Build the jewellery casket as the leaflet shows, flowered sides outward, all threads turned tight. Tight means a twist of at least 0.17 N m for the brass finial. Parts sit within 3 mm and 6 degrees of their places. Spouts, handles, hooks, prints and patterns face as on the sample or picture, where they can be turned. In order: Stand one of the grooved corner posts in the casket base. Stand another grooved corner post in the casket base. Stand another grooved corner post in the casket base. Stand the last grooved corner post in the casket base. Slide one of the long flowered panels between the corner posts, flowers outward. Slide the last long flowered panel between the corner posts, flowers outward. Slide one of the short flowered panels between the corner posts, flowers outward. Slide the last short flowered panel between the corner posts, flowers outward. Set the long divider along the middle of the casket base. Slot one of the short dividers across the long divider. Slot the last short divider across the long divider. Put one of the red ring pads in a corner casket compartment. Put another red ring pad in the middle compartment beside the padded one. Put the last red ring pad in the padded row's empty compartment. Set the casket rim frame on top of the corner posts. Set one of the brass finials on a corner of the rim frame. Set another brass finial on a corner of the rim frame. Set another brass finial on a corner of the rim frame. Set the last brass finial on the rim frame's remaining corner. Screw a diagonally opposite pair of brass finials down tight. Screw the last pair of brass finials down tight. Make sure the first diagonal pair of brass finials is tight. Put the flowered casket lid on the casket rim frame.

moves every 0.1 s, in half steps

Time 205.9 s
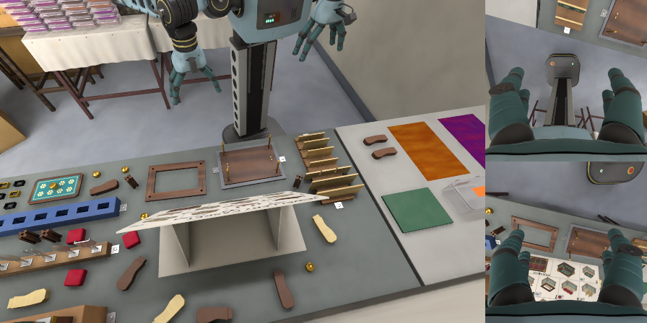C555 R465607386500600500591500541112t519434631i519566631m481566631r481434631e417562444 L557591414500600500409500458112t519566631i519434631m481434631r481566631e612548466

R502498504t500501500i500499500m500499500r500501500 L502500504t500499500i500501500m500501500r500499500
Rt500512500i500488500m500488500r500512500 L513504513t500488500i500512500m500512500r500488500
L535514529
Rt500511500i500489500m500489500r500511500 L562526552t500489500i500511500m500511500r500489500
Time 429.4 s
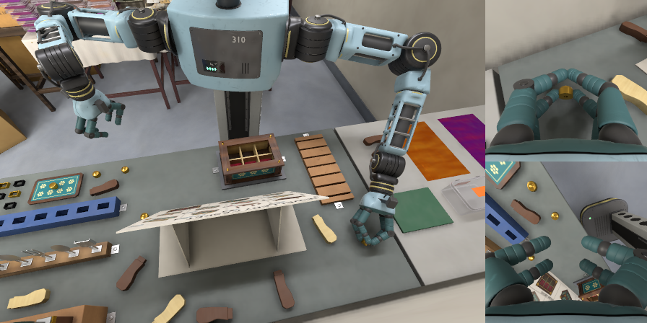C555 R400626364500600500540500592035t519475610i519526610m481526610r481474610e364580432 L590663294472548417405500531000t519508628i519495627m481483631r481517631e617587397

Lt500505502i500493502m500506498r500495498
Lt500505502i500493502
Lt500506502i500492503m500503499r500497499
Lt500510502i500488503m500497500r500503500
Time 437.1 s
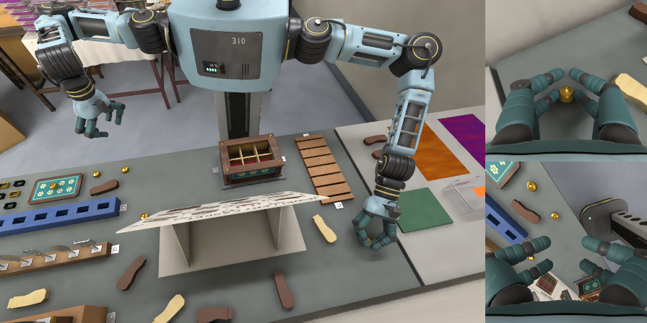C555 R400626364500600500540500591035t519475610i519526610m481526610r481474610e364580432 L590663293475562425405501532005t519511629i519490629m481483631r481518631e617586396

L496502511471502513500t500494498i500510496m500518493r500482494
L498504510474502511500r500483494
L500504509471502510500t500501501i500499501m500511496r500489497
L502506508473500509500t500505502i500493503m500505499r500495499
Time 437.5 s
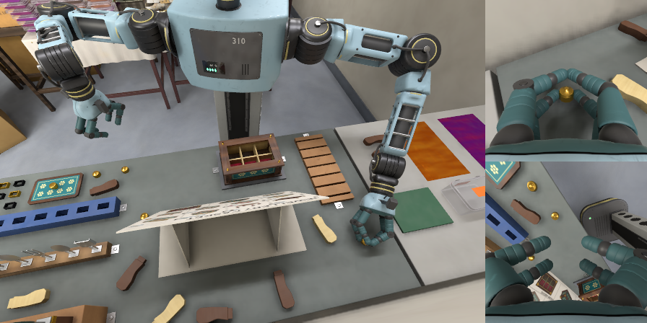C555 R400626364500600500540500592035t519475610i519526610m481526610r481474610e364580432 L589663294471546416406500533000t519508628i519495627m481484631r481518631e617587396

L504508507479500508500
L502506504487500505500t500501500i500499500m500509497r500490497
L502506504t500495498i500507497m500516494r500484494
Lt500493497i500510496m500518493r500482493
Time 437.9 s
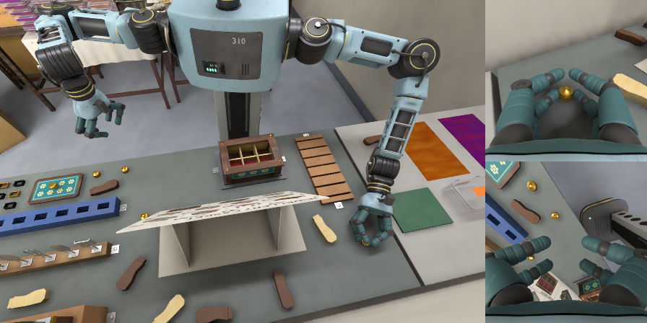C555 R400626364500600500540500592035t519475610i519526610m481526610r481474610e364580432 L590664295469537412406500533002t519510629i519492628m481483631r481518631e616588395

L499500503498500501500
Lt500498499i500504498m500516493r500484493
Lt500504502i500494502m500506498r500494498
Lt500505502i500493502m500505498r500495498
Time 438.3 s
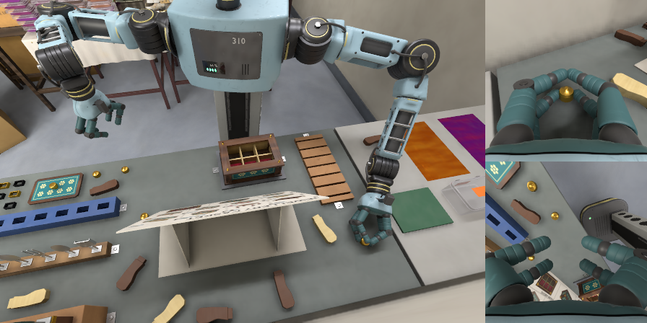C555 R400626364500600500540500591035t519475610i519526610m481526610r481474610e364580432 L590664295469536412406500533000t519508628i519494627m481483631r481518631e616589394

Lt500503501i500494502m500506498r500494498
Lt500497499i500503499m500513496r500487496
Lt500493497i500510496m500518493r500482493
hold
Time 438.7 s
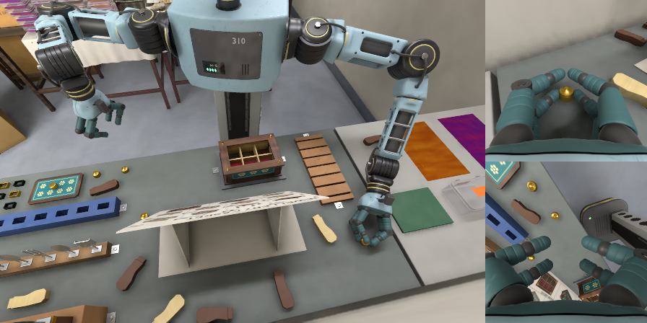C555 R400626364500600500540500591035t519475610i519526610m481526610r481474610e364580432 L590664295469536412406500533000t519508628i519493628m481484631r481518631e616589394

Le498498496
Lt500501501i500499501m500511496r500489496e496498497
Lt500503501i500496501m500508497r500492497e497500499
Lt500508502i500491502m500502498r500497498e498502501
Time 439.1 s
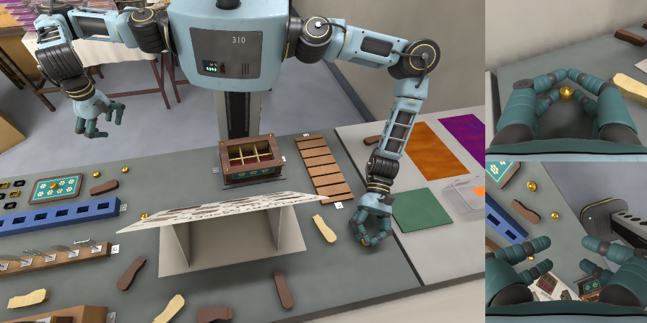C555 R400626364500600500540500592035t519475610i519526610m481526610r481474610e364579432 L590664295469536412406500533000t519509629i519493628m481483631r481518631e616588394

Lt500514502i500484503m500494500r500504500e499502503
Lt500515502i500483503m500491500r500508500e498500501
Lm500491500r500508500e498500501
Lm500495500r500505500e498502501
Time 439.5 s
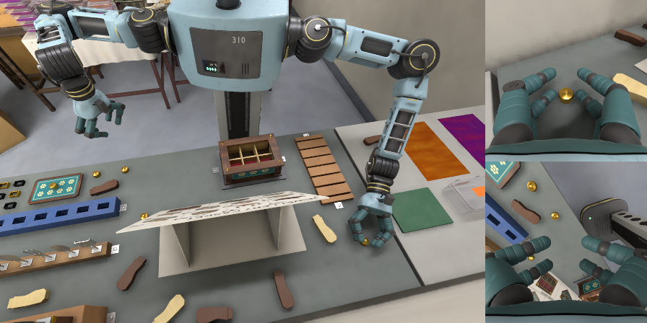C555 R400626364500600500540500591035t519475610i519526610m481526610r481474610e364579432 L590664295469536412406500533031t519524631i519477631m481476631r481524631e616588394

Lt500502500e499502503
Le499502503
Le498502501
L501498502e498500501
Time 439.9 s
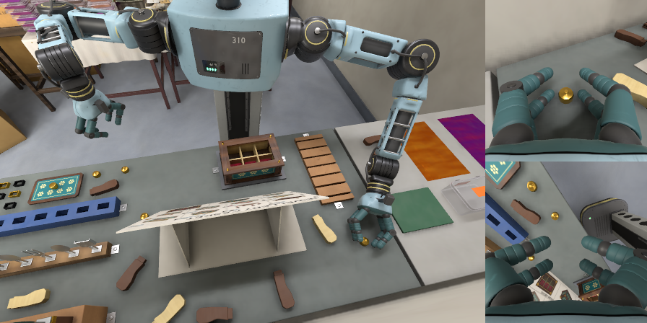C555 R400626364500600500540500591035t519475610i519526610m481526610r481474610e364579432 L590664295469536412406500533035t519526631i519474631m481474631r481526631e616589395

L500492500507500496500e502494504
L497482495524500490500e504478512
Re499506498 L496474496538500487500e505472515
L496476497538500487500e504474512
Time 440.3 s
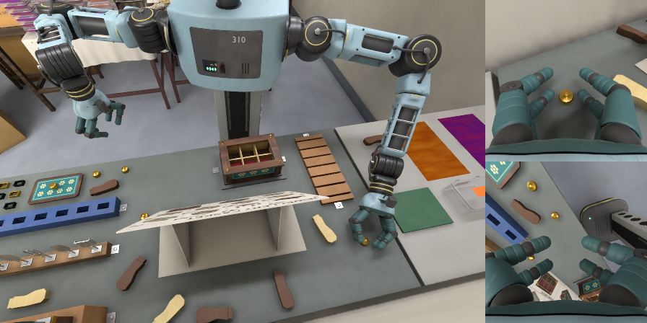C555 R400626364500600500540500591035t519475610i519526610m481526610r481474610e364579432 L589663294470547417406500533035t519526631i519474631m481474631r481526631e617586396

L505482502531496486500e502482508
L508490503524498490500e500490504
L499492503522500491500e500496500
L495494503521504494500e498500496
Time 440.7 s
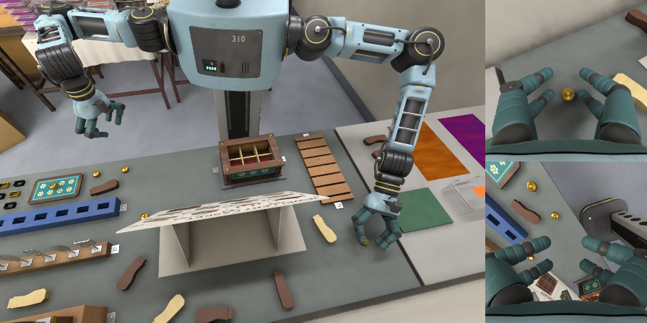C555 R400626364500600500540500592035t519475610i519526610m481526610r481474610e364579432 L590661294476562426405501532035t519526631i519474631m481474631r481526631e617584397

L495494503521502494500e497502495
L497496504529502492500e497504490
L501496506544500485500e495512478
L504496509559500479500e489524461
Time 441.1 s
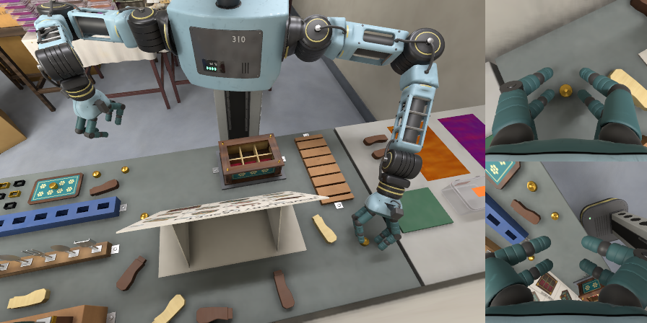C555 R400626364500600500540500592035t519475610i519526610m481526610r481474610e364580432 L590661295478575438406500533035t519526631i519474631m481474631r481526631e617584395

L508498512570498474500e481540445
L506498513574498474500e452650441
L505500513576498473500e432660422
L513506521579494474500
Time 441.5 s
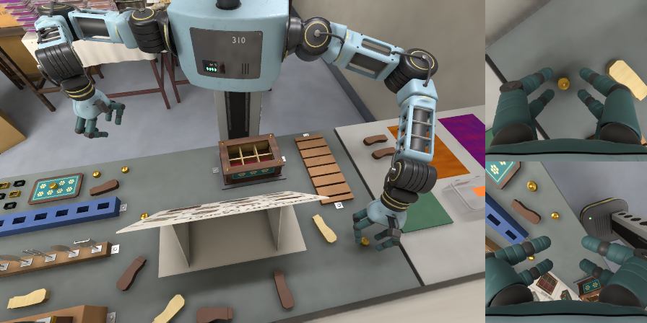C555 R400626364500600500540500591035t519475610i519526610m481526610r481474610e364580432 L588659294490595470407502537035t519526631i519474631m481474631r481526631e612596384

L526516534578488477500
L512508523562494480500
L501500511
L498498505516500492500
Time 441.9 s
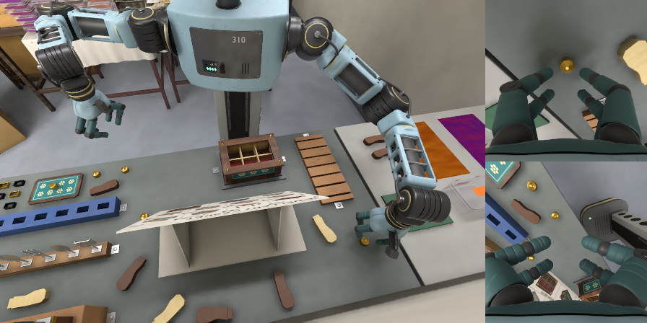C555 R400626364500600500540500592035t519475610i519526610m481526610r481474610e364580432 L592661299502600507406499533035t519526631i519474631m481474631r481526631e600609371

hold
hold
hold
hold
hold
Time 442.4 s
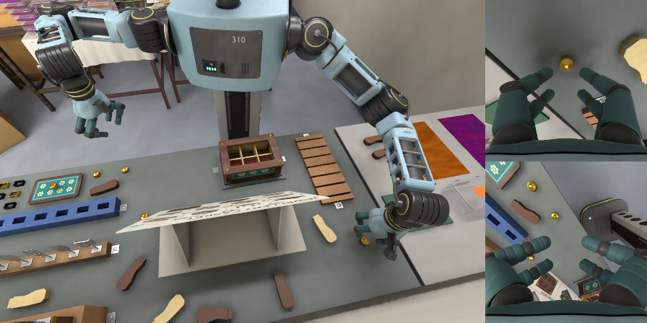C555 R400626364500600500540500592035t519475610i519526610m481526610r481474610e364580432 L592661299503600509406500533035t519526631i519474631m481474631r481526631e599609370

L500512500
L498524501
L498532501
L499530503t500495500i500505500m500505500r500495500
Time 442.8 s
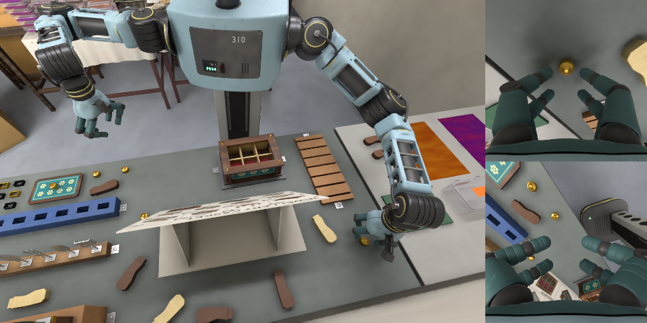C555 R400626364500600500540500591035t519475610i519526610m481526610r481474610e364580432 L591664299503600509406500533035t519526631i519474631m481474631r481526631e599610370

L501522502
L501514502t500495500i500505500m500505500
Lt500495500i500505500m500505500r500496500
Lt500496500i500504500m500505500r500496500
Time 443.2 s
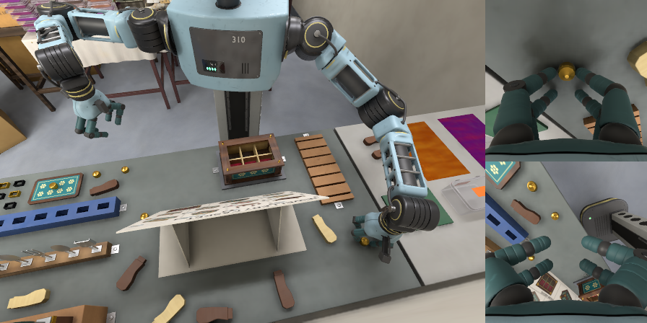C555 R400626364500600500540500592035t519475610i519526610m481526610r481474610e364580432 L592667299503600509406500533025t519520631i519479631m481480631r481521631e598611370

Lt500499500m500502500r500498500
Lt500496498i500508497m500506498r500494498
L499496503t500493497i500513495m500510496r500489496
L499488503t500492497i500514495m500511496r500489496
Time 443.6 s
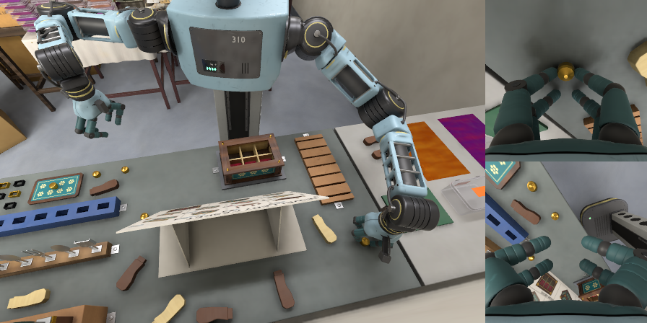C555 R400626364500600500540500591035t519475610i519526610m481526610r481474610e364580432 L592667299503600509406500533021t519518630i519481631m481486629r481515629e598611370

L499468503t500492498m500508497r500492497
L501452502r500496499
L501458502t500495499i500509498m500498501r500502501
Lt500497499i500505499m500494502r500506502
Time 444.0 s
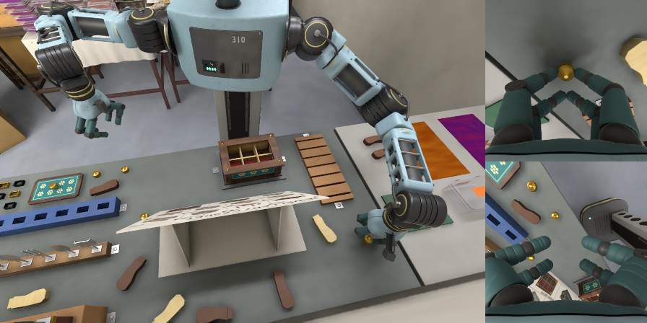C555 R400626364500600500540500592035t519475610i519526610m481526610r481474610e364580432 L591661299503600509406500533020t519518631i519482630m481493627r481508627e599609370

Li500506499m500495502r500505502
Lt500495499i500508498m500498501r500502501
Lt500494498i500510497m500501500r500499500
Li500511496m500503499r500497499
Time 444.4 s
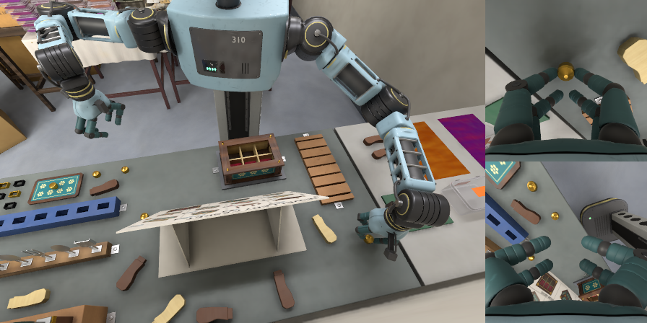C555 R400626364500600500540500592035t519475610i519526610m481526610r481474610e364580432 L592661299503600509406500533020t519518631i519481631m481489629r481512629e599609370

L499482503t500492497i500513495m500505498r500495498
L499456503r500495498
L496422506500496500500
L489394514499488498500e518460500
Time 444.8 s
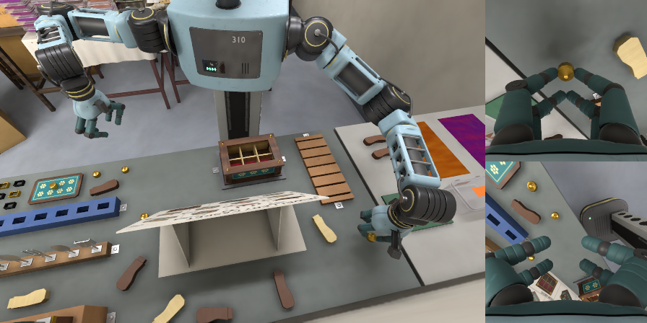C555 R400626364500600500540500591035t519475610i519526610m481526610r481474610e364580432 L591655299503600509405500532020t519517630i519482631m481493627r481508627e600607370

L472386539496464497500r500499500e535444516
L449400568494434496500e548436538
L427418595494408496500
L414430608495394498500
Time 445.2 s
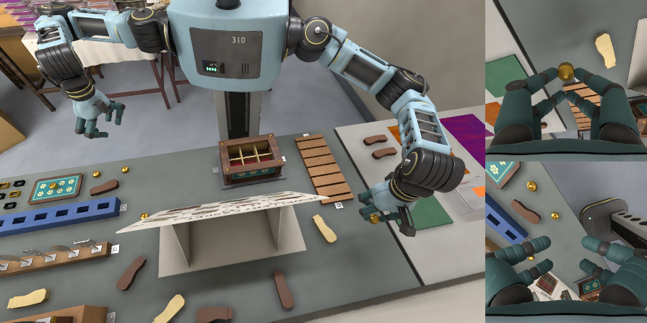C555 R400626364500600500540500592035t519475610i519526610m481526610r481474610e364580432 L584637308503600506400503501020t519517630i519482631m481493627r481507627e608597376

L405436609493386499500
L397440603494382501500
L390444598495378503500
L382448591496374504500
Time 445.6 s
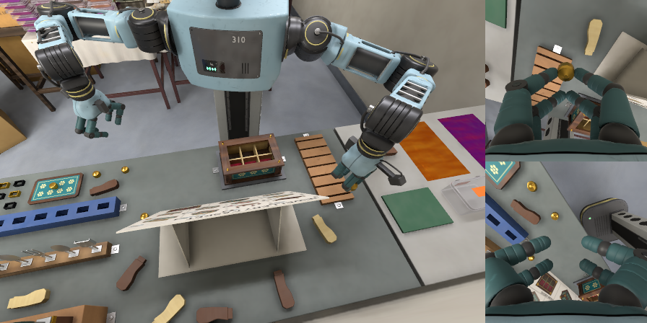C555 R400626364500600500540500591035t519475610i519526610m481526610r481474610e364580432 L567627325501600502421502438020t519517630i519482631m481493627r481507627e612592382

L377456580496372504500e481500462
L370466570496370504500e470492441
L363474558496370506500e462484425
L358482547497372508500e445476409
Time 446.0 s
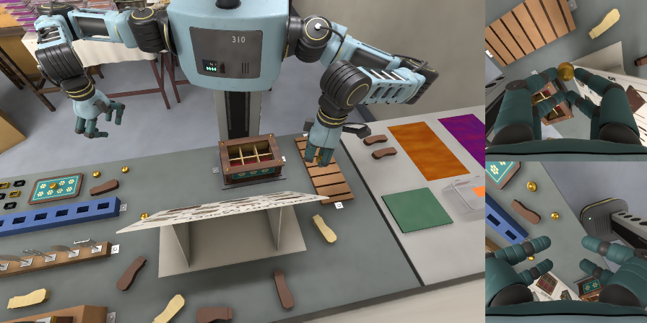C555 R400626364500600500540500591035t519475610i519526610m481526610r481474610e364580432 L545620337499600498485497401020t519517630i519482631m481493627r481507627e608591374

L353486536496372511500e426470398
L348488527497372513500e409458396
L348490518497374513500e398450399
L352494512498380514500e387452409
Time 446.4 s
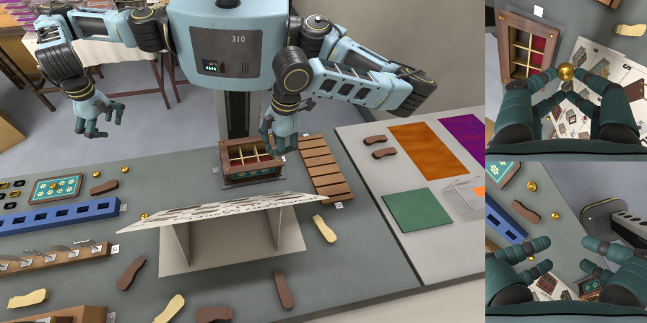C555 R400626364500600500540500592035t519475610i519526610m481526610r481474610e364579432 L520618342497600494557496418020t519517630i519482631m481493627r481507627e593585356

L376520507499400512500e403474432
L417562504500434509500e434512462
L457588504499464507500e470534486
L486588503
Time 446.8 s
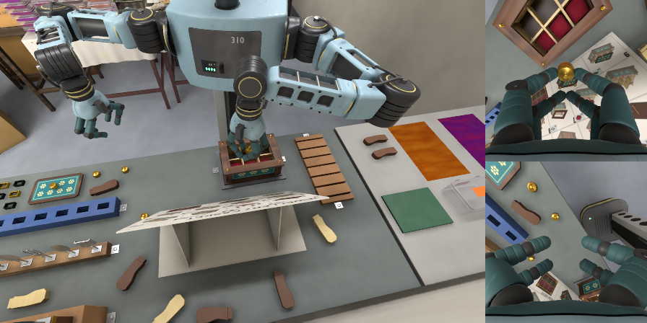C555 R399627364500600500540500592035t519475610i519526610m481526610r481474610e364580432 L503626342496600491588499452020t519517630i519482631m481493627r481507627e580584347

L497566504
hold
hold
L501504502t500494498i500511496m500499500r500501500
